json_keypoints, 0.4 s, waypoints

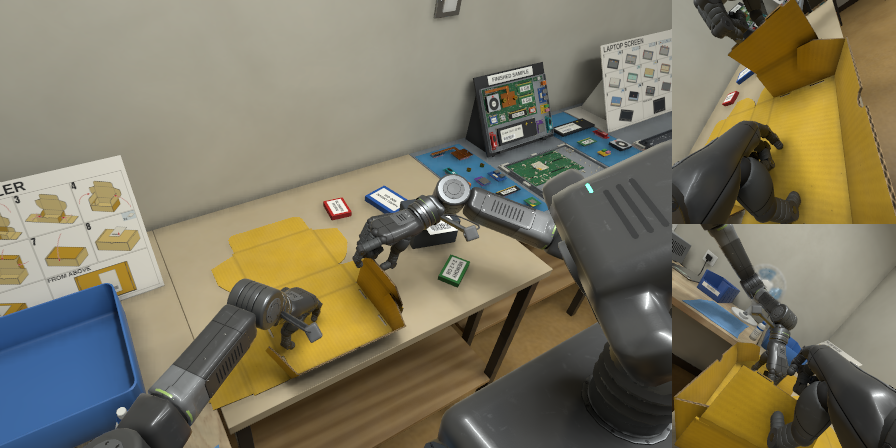R 487 -57 912, 1 53 -85, 1 85 53, 34, tips 15 13 110, 15 81 111, 6 43 75, -10 40 66, -21 39 60. L 492 91 793, 2 -2 -100, -50 87 -3, 42, tips 13 -9 119, 15 -89 122, 6 -44 74, -10 -40 66, -22 -39 60. Base. Camera -29 321 1566, 66 -38 -65, -48 -88 2
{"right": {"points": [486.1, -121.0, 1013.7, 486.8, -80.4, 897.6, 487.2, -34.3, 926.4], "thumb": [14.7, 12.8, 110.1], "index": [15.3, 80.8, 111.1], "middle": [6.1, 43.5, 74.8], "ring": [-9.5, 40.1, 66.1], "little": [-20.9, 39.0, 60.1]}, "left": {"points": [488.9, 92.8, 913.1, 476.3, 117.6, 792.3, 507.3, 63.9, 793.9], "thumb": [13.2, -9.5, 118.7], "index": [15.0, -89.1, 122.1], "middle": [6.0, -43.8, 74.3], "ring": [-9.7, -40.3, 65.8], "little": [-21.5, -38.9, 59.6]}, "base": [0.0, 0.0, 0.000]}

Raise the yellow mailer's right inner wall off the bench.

{"right": {"points": [487.4, -76.0, 1015.4, 488.2, -35.1, 899.4, 488.7, 10.7, 928.1], "thumb": [14.3, 13.6, 110.1], "index": [15.2, 80.8, 111.1], "middle": [6.1, 42.7, 74.3], "ring": [-9.5, 40.1, 65.9], "little": [-21.4, 39.0, 60.2]}, "left": {"points": [488.4, 95.0, 893.1, 477.3, 115.0, 773.0, 500.6, 74.0, 773.2], "thumb": [11.0, -12.1, 118.7], "index": [16.7, -79.7, 122.4], "middle": [6.0, -43.8, 74.4], "ring": [-9.7, -40.1, 66.5], "little": [-21.0, -39.0, 59.9]}, "base": [0.0, 0.1, 0.000]}
